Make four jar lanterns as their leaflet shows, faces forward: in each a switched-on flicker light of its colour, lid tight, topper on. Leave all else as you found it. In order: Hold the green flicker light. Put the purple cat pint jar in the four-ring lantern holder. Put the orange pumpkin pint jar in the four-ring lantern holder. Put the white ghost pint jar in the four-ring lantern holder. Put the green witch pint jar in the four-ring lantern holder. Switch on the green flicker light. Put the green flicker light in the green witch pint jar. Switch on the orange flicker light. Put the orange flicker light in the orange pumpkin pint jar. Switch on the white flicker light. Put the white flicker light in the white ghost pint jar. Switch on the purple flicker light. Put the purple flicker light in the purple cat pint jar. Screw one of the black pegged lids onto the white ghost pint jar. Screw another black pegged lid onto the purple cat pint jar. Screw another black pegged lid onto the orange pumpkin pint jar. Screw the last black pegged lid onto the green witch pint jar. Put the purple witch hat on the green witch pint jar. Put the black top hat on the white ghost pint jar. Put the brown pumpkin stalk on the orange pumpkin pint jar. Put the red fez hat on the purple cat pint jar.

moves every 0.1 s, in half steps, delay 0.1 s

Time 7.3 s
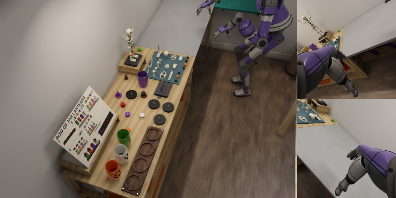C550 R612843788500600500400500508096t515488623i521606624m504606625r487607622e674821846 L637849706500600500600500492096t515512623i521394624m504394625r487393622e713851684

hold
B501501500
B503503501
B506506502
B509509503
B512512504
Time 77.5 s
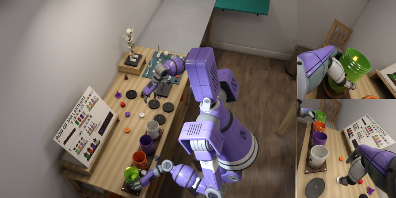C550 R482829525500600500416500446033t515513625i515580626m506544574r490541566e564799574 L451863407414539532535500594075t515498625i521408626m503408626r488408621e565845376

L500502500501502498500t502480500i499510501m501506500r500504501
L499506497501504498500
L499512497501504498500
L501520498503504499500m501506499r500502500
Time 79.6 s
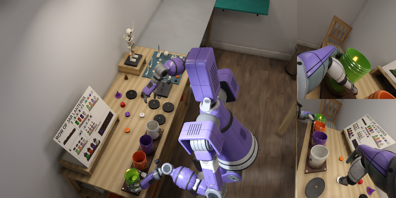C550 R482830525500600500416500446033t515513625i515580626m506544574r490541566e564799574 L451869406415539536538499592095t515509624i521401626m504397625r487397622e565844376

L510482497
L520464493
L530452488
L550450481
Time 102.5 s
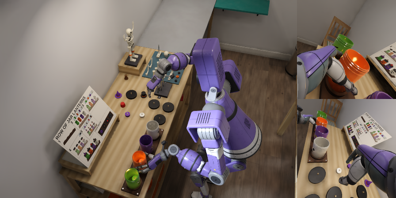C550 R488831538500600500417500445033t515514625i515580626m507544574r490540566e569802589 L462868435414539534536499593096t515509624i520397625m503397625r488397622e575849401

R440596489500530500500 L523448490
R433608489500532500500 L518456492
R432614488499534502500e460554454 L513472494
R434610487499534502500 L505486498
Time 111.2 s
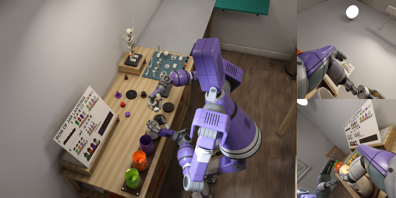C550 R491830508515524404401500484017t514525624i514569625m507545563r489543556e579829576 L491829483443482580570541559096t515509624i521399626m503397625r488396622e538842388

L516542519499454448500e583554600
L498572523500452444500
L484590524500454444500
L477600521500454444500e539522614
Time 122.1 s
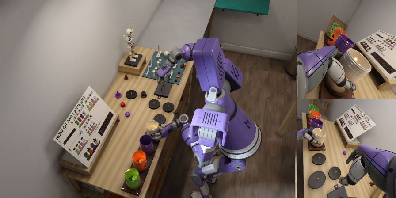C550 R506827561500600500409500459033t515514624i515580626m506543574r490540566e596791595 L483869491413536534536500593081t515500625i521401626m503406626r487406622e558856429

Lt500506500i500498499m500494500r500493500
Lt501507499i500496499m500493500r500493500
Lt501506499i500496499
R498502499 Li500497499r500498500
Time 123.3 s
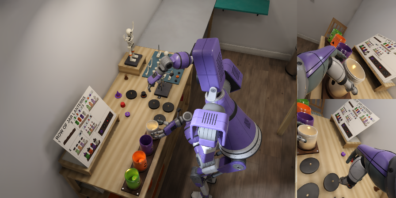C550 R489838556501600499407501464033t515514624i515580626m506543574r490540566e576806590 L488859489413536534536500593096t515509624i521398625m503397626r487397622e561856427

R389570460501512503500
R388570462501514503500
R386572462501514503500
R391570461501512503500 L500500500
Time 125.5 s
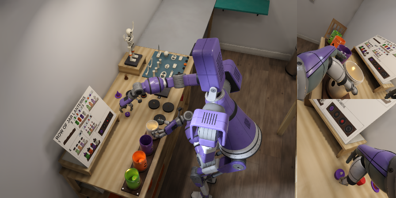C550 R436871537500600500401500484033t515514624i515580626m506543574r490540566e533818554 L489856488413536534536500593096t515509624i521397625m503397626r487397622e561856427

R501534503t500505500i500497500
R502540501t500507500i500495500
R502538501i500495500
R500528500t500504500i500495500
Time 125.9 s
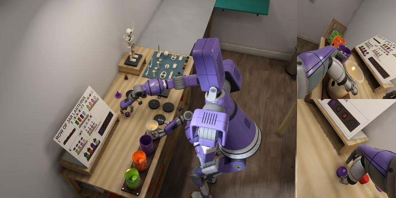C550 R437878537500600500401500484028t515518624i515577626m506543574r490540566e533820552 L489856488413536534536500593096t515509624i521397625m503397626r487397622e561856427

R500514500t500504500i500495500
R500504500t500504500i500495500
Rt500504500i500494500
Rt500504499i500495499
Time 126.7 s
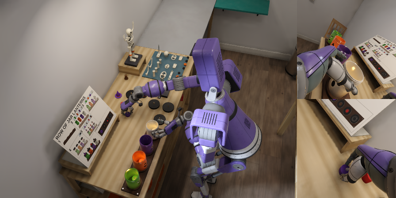C550 R437882537500600500401500484018t515524624i516570626m507543573r490540565e533821550 L489856488413536534536500593096t515509624i521397625m503397626r487397622e561856427

R500494500m500500497r500500497 L508494497499506504500
R500482500497500501500t502527491i505473490m500500497r500500497 L515486489497512512500
R501460503487500499500t502528491i505472490m500500497r500501497 L523470481496526522500
R504440500474500496500m500500497r500501497 L521458478494538532500
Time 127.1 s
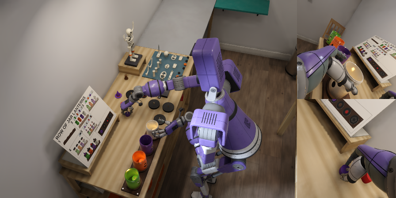C550 R437880537500600499401500484017t515524624i515569625m507543568r490540560e533820551 L491855488413533537540502592096t515509624i521397625m503397626r487397622e561856424

R517424496455500493500m500500497e511482537 L500446483492550542500
R535418488440500489500m500500497r500501498 L476438490492556548500
R559422476430500487500 L446432500491558550500e384448392
R579432464423500487500m500501498r500501499 L428434508492554546500e377436413
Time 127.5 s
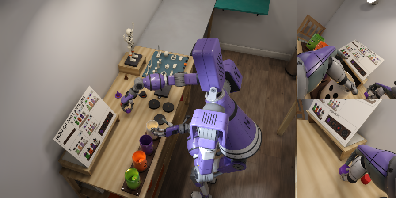C550 R439868536504597477401500484017t515524624i516569625m507543565r490541557e536818558 L492845485421516559561518577096t515509624i521397625m503397626r487397622e551851401

R592440457421498488500 L427442510493548540500e393436434
R596444454421498488500 L443456508494536532500e423446455
R599446451420498486500 L466472504496522520500
R597440450420500486500 L480484503498512510500
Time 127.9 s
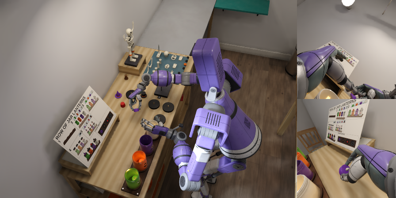C550 R458851525512567427401499484017t515524624i516569625m507544563r490542556e550827564 L479831488447499585575546547096t515509624i521397625m503397626r487397622e530839386

R587440455423500487500 L493494502
R574444460432498488500 L498498499499502502500
R556456468447498492500
R537468476464498494500
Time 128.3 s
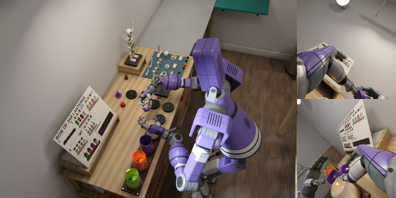C550 R476837515516521403401500484017t515524624i516569625m507544563r490542556e566838562 L477829488453497588576550542096t515509624i521397625m503397626r487397622e527836385

R518484488480500496500
R507494494
Rt504528490m500501500r500501500
R500500500498498499500
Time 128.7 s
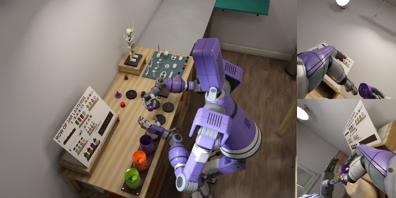C550 R481832512516504401401499484017t515524624i516569625m507544563r490542556e571842559 L477829488453497588576550542096t515509624i521397625m503397626r487397622e527836384

hold
hold
L500496506
L499492514
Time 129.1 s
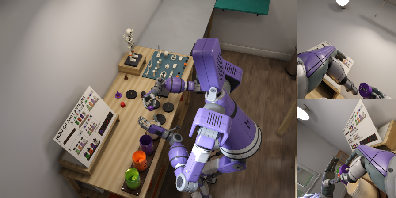C550 R481832512517503401401500483018t516525624i516569625m507545563r490543556e570842559 L477829488453497588576550542096t515509624i521397625m503397626r487397622e527836385

L496486526
L495484535
L493486538
L495488535
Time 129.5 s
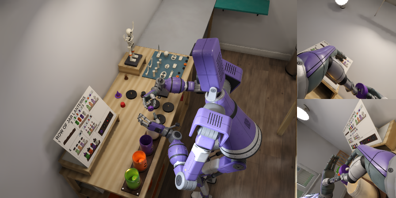C550 R481832512517503401401500483018t516525624i516569625m507545563r490543556e570842559 L476826493453497588576550542096t515509624i521397625m503397626r487397622e526839389

L493494523
L492498514
L490502505
L487504501
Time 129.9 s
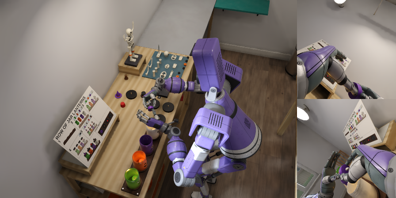C550 R481832512517503401401500483017t516525624i516569625m507545563r490543556e570842559 L475825498453497588576550542096t515510624i521397625m503397626r487397622e525841394

L486506499
L486506499t499498501
L489504496
L494504493
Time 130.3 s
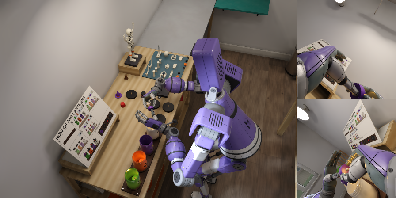C550 R481832512517503401401500483017t515525624i516569625m507545563r490543556e570841559 L473826498453497588576550542096t516511624i521397625m503397626r487397622e524840394

L502504484t498496501
L512506475
L520508465t500499500
L523510464t501502500
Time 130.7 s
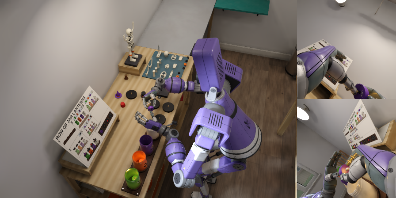C550 R481832512517503401401500483017t516525624i516569625m507545563r490543556e570842559 L473827495453497588576550542095t514507624i521397625m503397626r487397622e525839391

L519510469e508486473
L514508480e503488482
L508504490
hold
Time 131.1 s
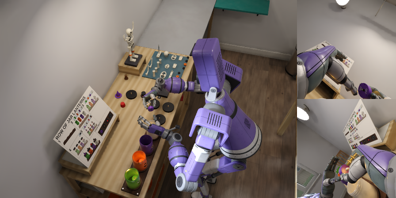C550 R481832512517503401401500483017t516525624i516569625m507545563r490543556e570842559 L476828489453497588576550542096t515509624i521397625m503397626r487397622e527836385

hold
hold
Rt502528491 L488508497501494496500
L477516493502486490500
L467528480504476480500
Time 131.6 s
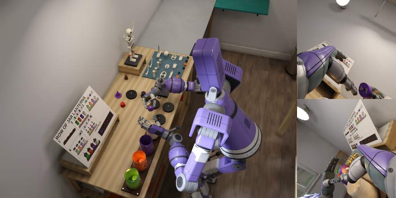C550 R481832512517503401401500483018t516525624i516569625m507545563r490543556e570842559 L476829488452497587576549543096t515509624i521397625m503397626r487397622e527837385

L468536468505466470500
L483540444507456462500
L509538428508450458500
L533540416509446456500e564524508
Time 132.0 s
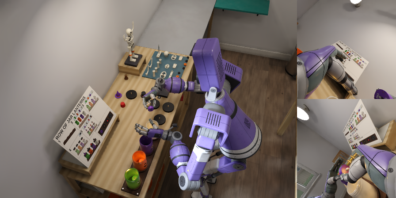C550 R481832512517503401401500483018t515525624i516569625m507545563r490543556e570842559 L470836481434505575572533561096t515509624i521397625m503397626r487397622e532841388

L545544419509448456500
L538560437508450458500
L522578459507454462500
L501586486505466472500
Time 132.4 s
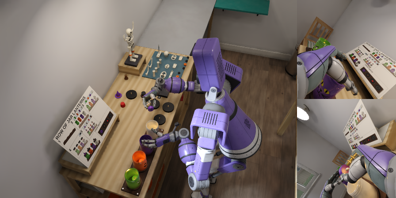C550 R481832512517503401401500483018t515524624i516569625m507545563r490543556e570841559 L476845465417522551554511583096t515509624i521397625m503397626r487397622e546846392

L487586501503478482500t500497500i500503500m501502499r500501499e509522547
L477572508502488490500t500495500i500505500m501504499r500503499e493514534
R500500500 L479554509i500505500m500504500r500504500
L484534507i500505500m500506501r500506500
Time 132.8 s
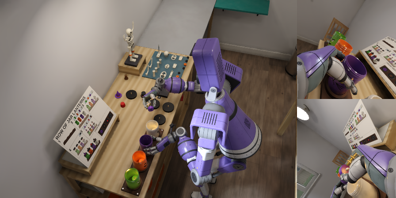C550 R481832512517503401401500483018t515524624i516569625m507545563r490543556e570842559 L475864462413537533535500594092t515507624i521401625m504399625r487399621e549851401

L490520503t500503500i500505500m500506500r500506500
L496508500i500505500r500505500
Li500499500m500505500r500505500
Lt500501500m500505500r500505500
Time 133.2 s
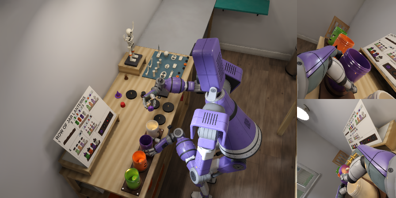C550 R481832512517503401401500483018t515524624i516569625m507545563r490543556e570842559 L472869463413537533535499594086t515507624i521406625m504406625r487406621e548851402

Lt500497501i500502500m500501500r500505500
Lt500491502i500506501m500501500
Lt500484502i500509501m500502500
Lt500479502i500511501m500505500r500503500
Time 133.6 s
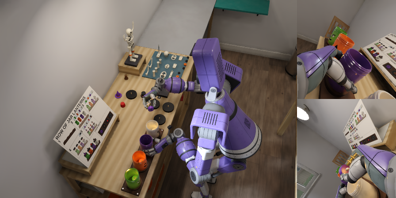C550 R481832512517503401401500483018t515524624i516569625m507545563r490543556e570842559 L472869463413537533535500594082t515505625i521408626m504408625r487410621e549851402

R498498499500502500500 Li500511500m500505500r500504500
R493490497504506500500 L500496500t500483501i500512500m500506500
R481480495509510499500 L500488500
R461458489516520498500 L502476501497500501500t501483501r501505500
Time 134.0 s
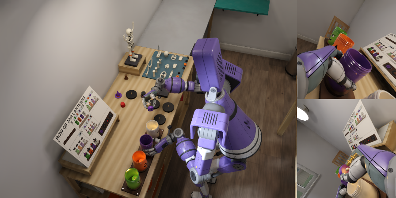C550 R480831512515504401401500485018t515524624i516569625m507545563r490543556e571841559 L473869463413537533535500594076t515500626i521410626m504409625r487410621e549851402

R446442479521530495500 L504464500495500502500i499511500
R443432465527538496500 L510452495489500506500
R449436450529542497500 L517444490481500510500
R467450431529540498500e463472513 L517438485470500516500e506498491
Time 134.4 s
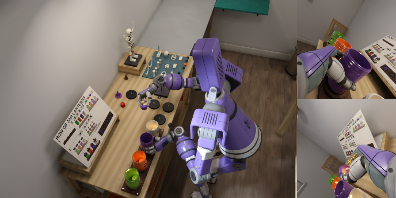C550 R470822508497519402400504504018t515525624i516569625m507545563r490543556e566836564 L473863463412537531535504594076t515501625i520410626m504409625r487410621e548851402

R486468417527538498500 L512436481462500519500e508498490
R497480409524536499500 L497432480457500522500
R503486405524536499500 L478426479452500524500
R506492419520530497500 L463424479448500527500
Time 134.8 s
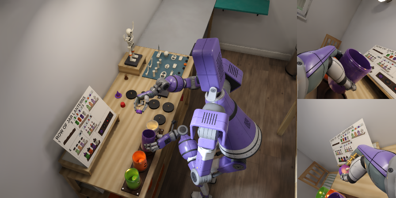C550 R465815492472537411405501530018t515524624i516569625m507545563r490543556e558835561 L476849459408533522533532589076t515501625i520410626m504410625r487411621e549851400

R504494441514524497500 L455424478447500526500
R502498467509514499500 L448426484447500526500
R501500486 L444434491448500527500e441468470
L443448497454500525500e443470475
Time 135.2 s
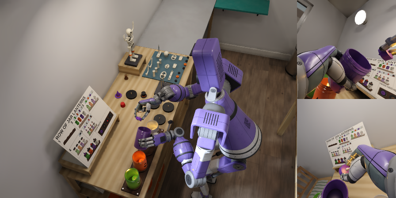C550 R465814480458546422411498546018t515524624i516569625m507545563r490543556e551840546 L467834454403523512524567570076t515501625i520410626m504410625r487411621e539847394

L447466503462500519500e455476484
L461480506473500513500
L474488505484502509500
L490496503492502503500
